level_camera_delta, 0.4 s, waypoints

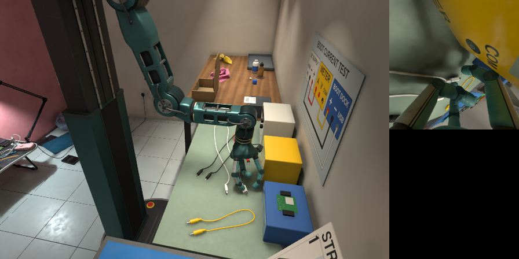R 175 614 597, 9 81 -59, 12 -59 -80, 37, tips 0 29 107, 22 13 152, -22 13 152. Base. Camera 629, -1 54 84, 100 2 0

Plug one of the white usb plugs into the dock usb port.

R503499500499501500499t500500500i500500500m500500500 B500500500
